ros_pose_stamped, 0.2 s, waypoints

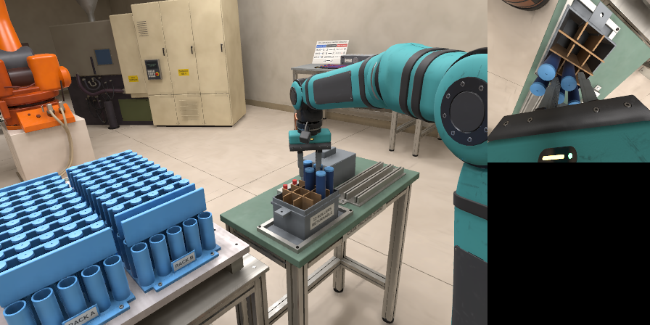R 451 -490 133, 0 0 -100, 93 38 0, 36. Camera 211 358 536, 43 -82 -38, -90 -44 -8
pose: {position: {x: 0.4507, y: -0.4903, z: 0.1331}, orientation: {x: -0.558, y: -0.830, z: 0.000, w: 0.002}}
gripper: {position: 0.0356}

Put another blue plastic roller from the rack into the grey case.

pose: {position: {x: 0.4506, y: -0.4904, z: 0.1332}, orientation: {x: -0.558, y: -0.830, z: 0.000, w: 0.001}}
